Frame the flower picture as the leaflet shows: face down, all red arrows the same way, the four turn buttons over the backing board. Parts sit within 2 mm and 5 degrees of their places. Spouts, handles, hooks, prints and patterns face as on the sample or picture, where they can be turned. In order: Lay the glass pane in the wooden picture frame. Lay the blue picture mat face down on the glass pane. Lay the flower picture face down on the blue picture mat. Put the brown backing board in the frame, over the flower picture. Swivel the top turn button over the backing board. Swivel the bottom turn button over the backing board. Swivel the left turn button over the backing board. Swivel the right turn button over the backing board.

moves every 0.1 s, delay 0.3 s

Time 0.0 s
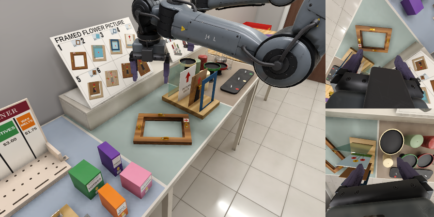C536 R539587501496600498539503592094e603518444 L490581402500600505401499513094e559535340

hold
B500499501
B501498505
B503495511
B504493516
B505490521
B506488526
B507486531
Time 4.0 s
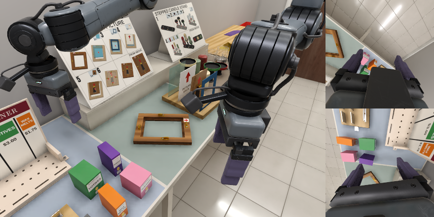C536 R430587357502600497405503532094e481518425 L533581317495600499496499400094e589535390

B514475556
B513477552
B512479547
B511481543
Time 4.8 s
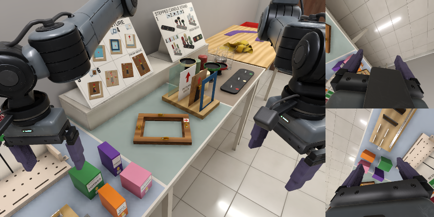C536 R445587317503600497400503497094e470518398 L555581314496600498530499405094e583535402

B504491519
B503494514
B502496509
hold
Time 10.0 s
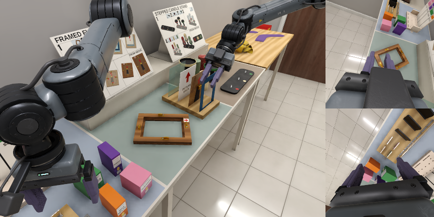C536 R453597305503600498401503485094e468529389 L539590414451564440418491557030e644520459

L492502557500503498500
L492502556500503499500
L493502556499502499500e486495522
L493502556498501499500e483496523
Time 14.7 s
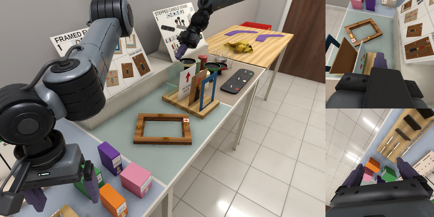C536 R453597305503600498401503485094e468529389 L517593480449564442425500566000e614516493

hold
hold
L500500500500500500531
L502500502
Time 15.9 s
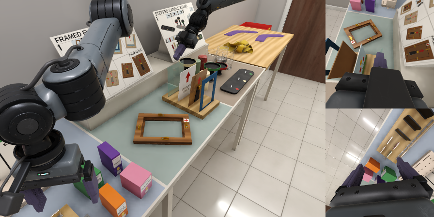C536 R453597305503600498401503485094e468529389 L516593479449564443425500566000e613517493

L505501506
L503501503
hold
hold
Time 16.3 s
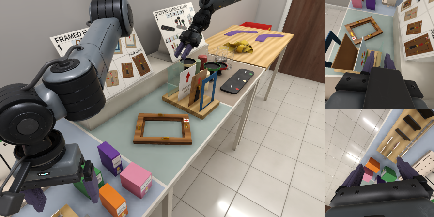C536 R453597305503600498401503485094e468529389 L521593484449564443425500566031e615514494

hold
L500503500
L500506500
L499510500
L499514500
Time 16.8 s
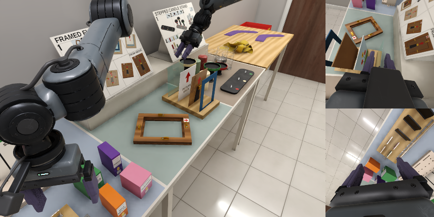C536 R453597305503600498401503485094e468529389 L521594485449564443425500566031e615514494

L500514500
L500512499
L500508500
L500505500
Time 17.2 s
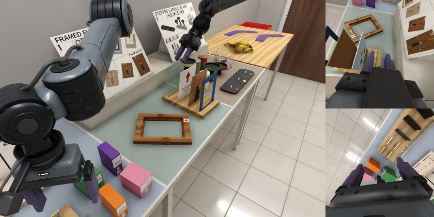C536 R453597305503600498401503485094e468529389 L521598485449564442425500566031e613516494

hold
hold
L500500500500501500469
hold
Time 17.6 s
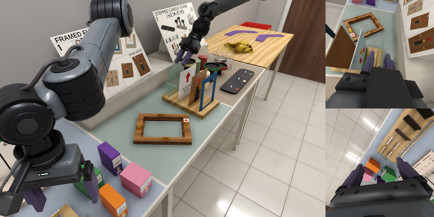C536 R453597305503600498401503485094e468529389 L521602485449564442425500566031e611517494

L500500500500500500500
hold
hold
hold
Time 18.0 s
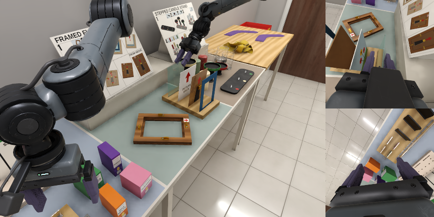C536 R453597305503600498401503485094e468529389 L521602484449564443426500567031e612517493

hold
hold
L500498500
L500495500
L500491500
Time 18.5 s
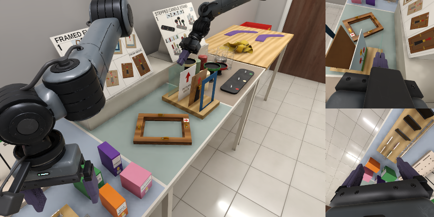C536 R453597305503600498401503485094e468529389 L521602485449564443425500566001e611517493

L500487501
L501484501
L501484500
L500487499
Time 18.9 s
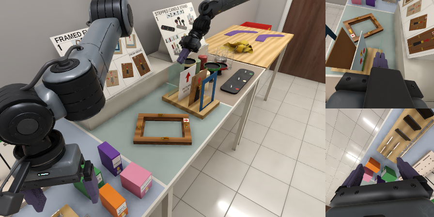C536 R453597305503600498401503485094e468529389 L521599485449564443425500567001e612516494

L499491500
hold
hold
hold
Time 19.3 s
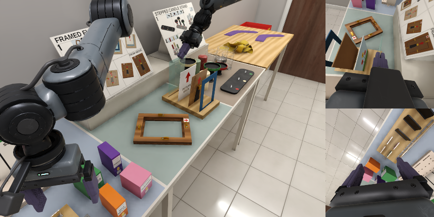C536 R453597305503600498401503485094e468529389 L521593484449564443425500567001e615514494

L495499493
L488498486e496509495
L477498475
L469498466
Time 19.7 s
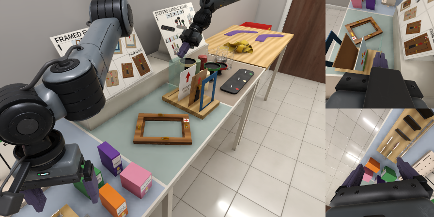C536 R453597305503600498401503485094e468529389 L521593484449564443425500567001e616513494

L466497461
L467497460499502500500
L473498463498507499500
L483499469496512498500
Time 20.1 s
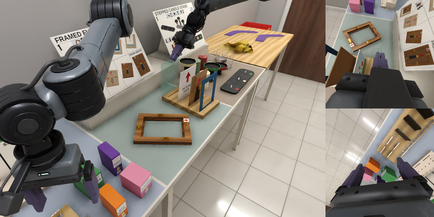C536 R453597305503600497401503485094e468529389 L510592472449564443425500566001e612518492

L495499476495518497500
L502500481493523495500
L506501482492525495500
L506501482492525497500
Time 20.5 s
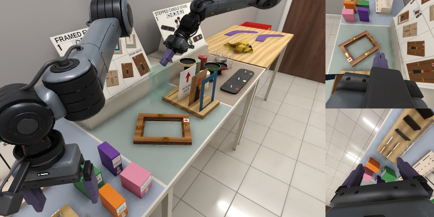C536 R453597305503600497401503485094e468529389 L499591457443564448435505576001e609526486

L506501482491525498500e529510454
L506502483491525498500
L505503483491525499500
L505503483491525500500
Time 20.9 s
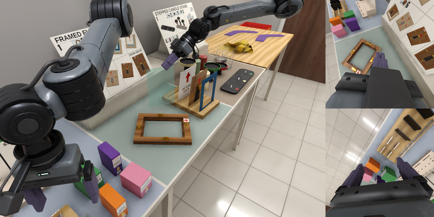C536 R453597305503600497401503485094e468529389 L502591449431563465468518593001e622531470

L506504483491525500500
L507505483491525501500
L507504483491525502500
L507505484492525503500
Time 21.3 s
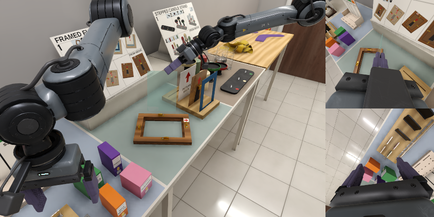C536 R453597305503600497401503485094e468529389 L504593442422560485506532595001e632533449

L507506484492526504500
L508506483492526505500
L508506483493525506500
L508507484494525506500
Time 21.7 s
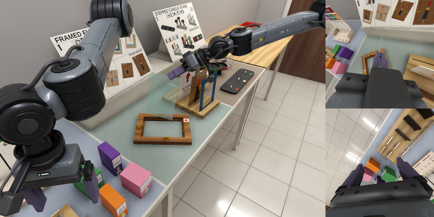C536 R453597305503600497401503485094e468529389 L508595435419557509540544580001e637532429

L507508485494525507500
L507508485495524507500
L507508487496520506500
L505508490497515504500
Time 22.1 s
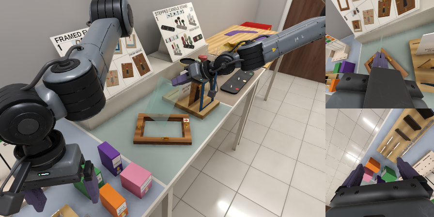C536 R453597305503600497401503485094e468529389 L511598427422553534562556554001e635530411

L503507496498508502500
L500505498499503501500
hold
hold
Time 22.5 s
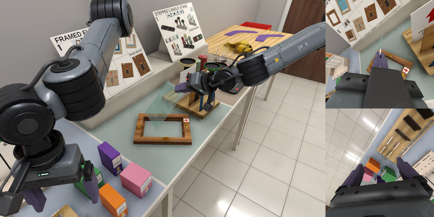C536 R453597305503600497401503485094e468529389 L514602422430550552570564533001e628530398

hold
L500500500
hold
L500502500
L500505500500500501500
L499509500
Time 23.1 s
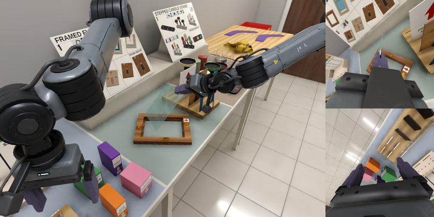C536 R453597305503600498401503485094e468529389 L514603422431550553570564531001e626530396

L498512500
L498512499500501500500
L498511498500503500500
L497507494500507500500
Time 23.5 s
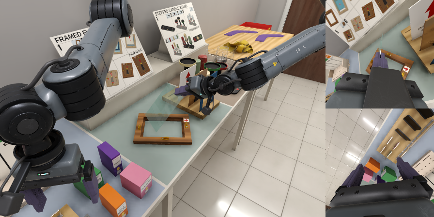C536 R453597305503600498401503485094e468529389 L514606422431549553570565531001e625531397

L496503489500510500500
L494501486500513501500
L493500485500516501500
L491500485500517500500
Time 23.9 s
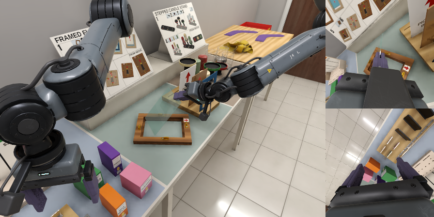C536 R453597305503600498401503485094e468529389 L513610421434549557571564528001e620533394

L491500485499516500500
L491500487499514500500
L493501490500510500500
L494503494500506500500
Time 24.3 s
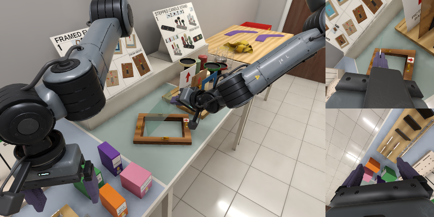C536 R453597305503600497401503485094e468529389 L510611415448549570576565511001e604531382

L497504498
hold
L499501500
hold
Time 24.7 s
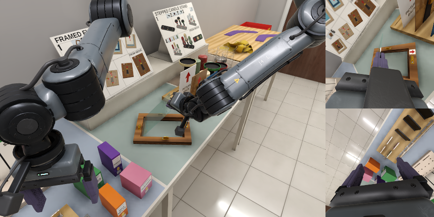C536 R453597305503600497401503485094e468529389 L507611410460549577576565498001e588528375

hold
L500501500500500500500
hold
hold
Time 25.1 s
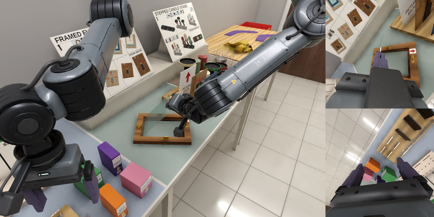C536 R453597305503600498401503485094e468529389 L506612410461549578576565498001e587528375

L500500500500500500529
hold
hold
hold
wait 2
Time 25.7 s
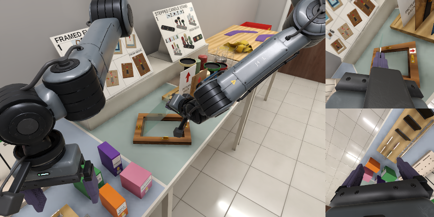C536 R453597305503600498401503485094e468529389 L506612410461549578576565498001e587528375

hold
hold
L500501500
L503504500
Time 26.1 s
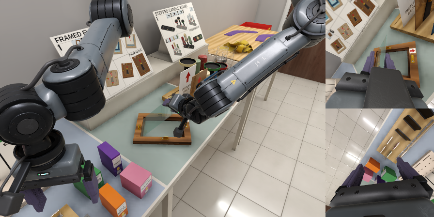C536 R453597305503600498401503485094e468529389 L506612410461549578576565498030e587528375

L506508500
L511515500
L515522500
L516526500
L515527500
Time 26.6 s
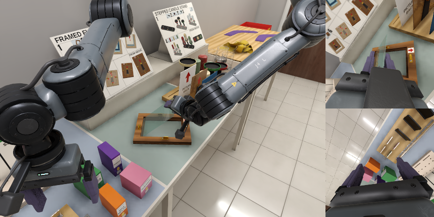C536 R453597305503600498401503485094e468529389 L508615410461549578576565498030e587528375

L512526500
L510524500
L507520499
L505516499
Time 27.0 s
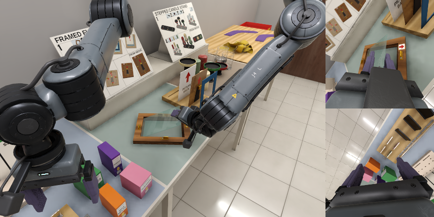C536 R453597305503600498401503485094e468529389 L515626410461549578576565498030e583531378

L505511499
L506506500
L507502500
L507500500
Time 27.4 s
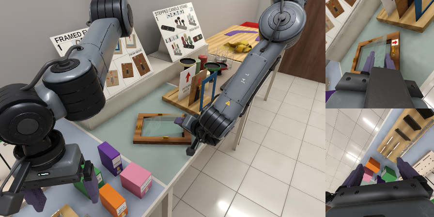C536 R453597305503600498401503485094e468529389 L518634410460549578576565498030e574533382

L506497500
L505495500
L503494499
L502494499
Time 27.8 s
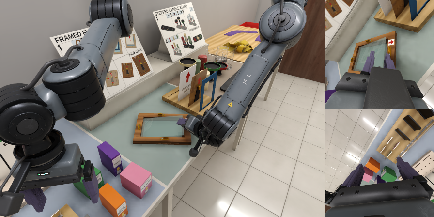C536 R453597305503600498401503485094e468529389 L521635410461549578576565498030e575533382

hold
L500499500
hold
hold
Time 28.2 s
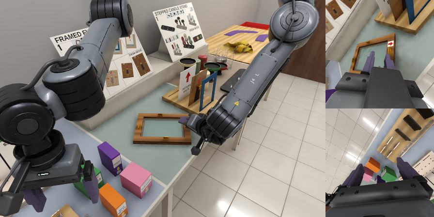C536 R453597305503600497401503485094e468529389 L522633409461549578576565498030e580532381

L501494500
L502487501
L504477502500497499500
L505469505501494498500
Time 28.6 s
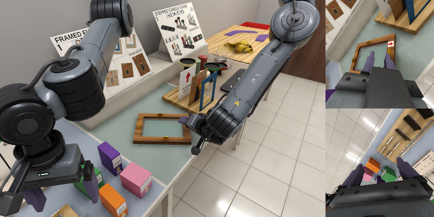C536 R453597305503600498401503485094e468529389 L522632409461549578576565498030e580532380

L509466510501488496500
L510466515501481495500
L512466519502476494500
L512467520503474494500
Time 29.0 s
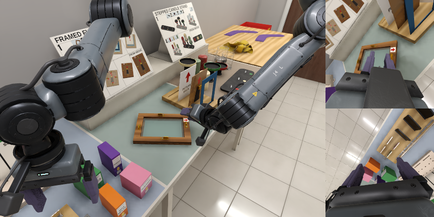C536 R453597305503600497401503485094e468529389 L524621411457550575578563503030e596530379

L511470521503473494500
L512473521504473494500e552479541
L513474521505473494500
L513476520505473495500
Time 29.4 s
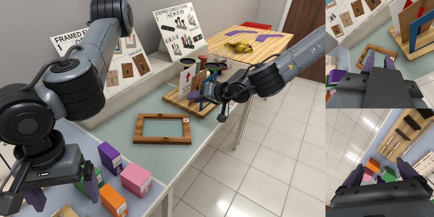C536 R453597305503600498401503485094e468529389 L530607419438554557577554533030e629527393

L513479520505473496500
L514482520506473496500
L515485519507473496500
L515487519507473497500
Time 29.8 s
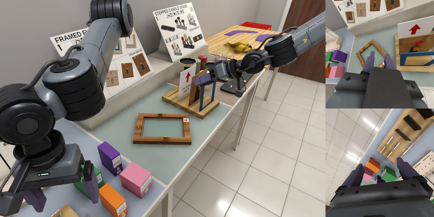C536 R453597305503600498401503485094e468529389 L536596428424558531561544566030e650516411

L515489519507474498500
L516491520507473498500
L516494519507473499500
L516496520507473500500
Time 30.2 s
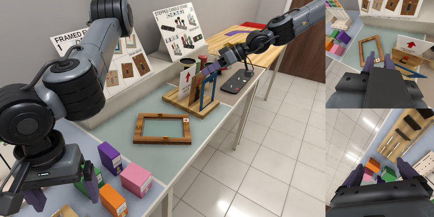C536 R453597305503600498401503485094e468529389 L543590436420560505531532590030e660505426

L517498520507473501500
L517500520507473501500
L517503520507473502500
L517505520506473503500
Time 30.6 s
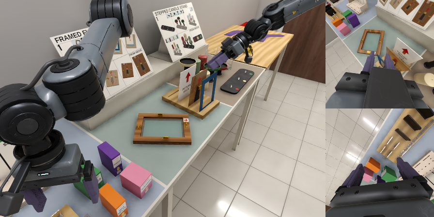C536 R453597305503600498401503485094e468529389 L550587445424562480492521597030e662501437

L517507520506473503500
L517509520506473503500
L514510516505477504500e483510530
L510510512504482503500e484509523
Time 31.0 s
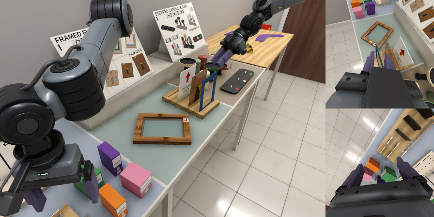C536 R453597305503600498401503485094e468529389 L558588454435563458453510588030e659503451

L505508505503489502500
L501505501501495501500
L500502499500498500500
hold
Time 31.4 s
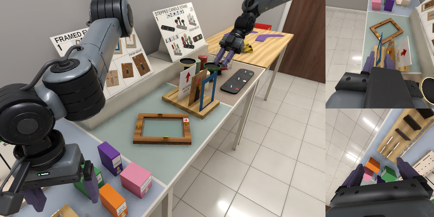C536 R453597305503600498401503485094e468529389 L564592460447564445429501570030e652506464

hold
L500501499
hold
L498502498
L496504496
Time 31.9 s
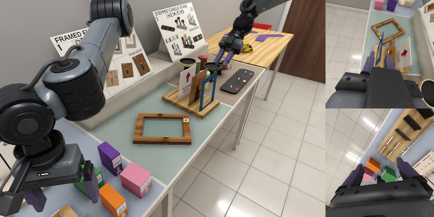C536 R453597305503600498401503485094e468529389 L564593461449564443425500566030e650507466

L494508493
L491511491
L490512489
L490512489
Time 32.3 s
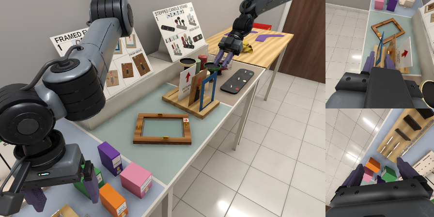C536 R453597305503600498401503485094e468529389 L563594460449564443425500567030e650508466

L492511490
L493509493
L496505496
L498502498
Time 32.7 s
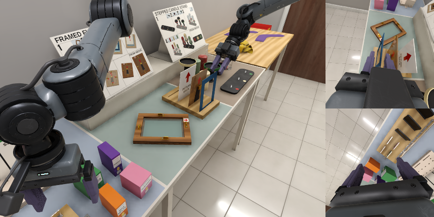C536 R453597305503600497401503485094e468529389 L559599455449564443425500567030e647512465

L499501499
hold
hold
L500500500500500500469
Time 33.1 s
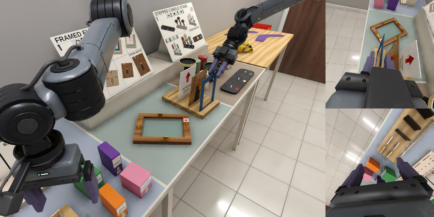C536 R453597305503600498401503485094e468529389 L557602453449564443425500567030e646514465

hold
hold
hold
hold
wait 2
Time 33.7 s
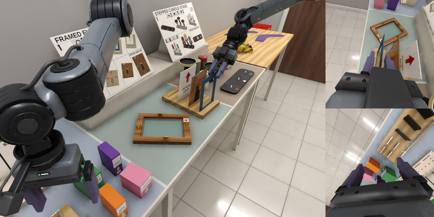C536 R453597305503600498401503485094e468529389 L557602453449564443425500567023e646514465

hold
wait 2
L501497500
L500493500
L500488500
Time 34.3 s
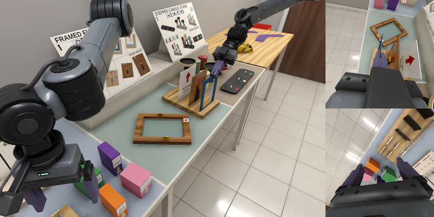C536 R453597305503600498401503485094e468529389 L557602453449564443425500567001e646514465

L499483499
L493482492
L485484483
L475489471
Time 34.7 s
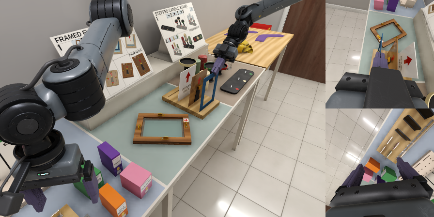C536 R453597305503600498401503485094e468529389 L557598453449564443425500567001e647513465

L468494463
L465496461e486522492
L466497463499502499500
L471498470498508498500
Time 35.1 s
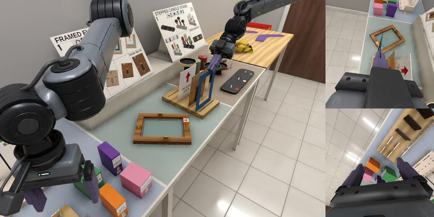C536 R453597305503600498401503485094e468529389 L549592443449564443425500567001e647513464

L477499479496514497500
L485500488494520496500
L488500494494524496500
L490501497493525496500
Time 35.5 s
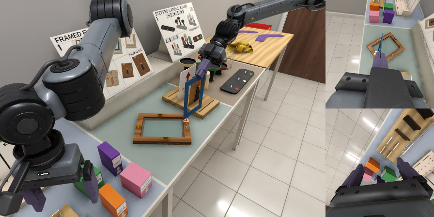C536 R453597305503600497401503485094e468529389 L534591429446564446431503572001e642522459

L490502497492525496500
L490502497492525497500
L490502497492525498500
L491503498492525499500
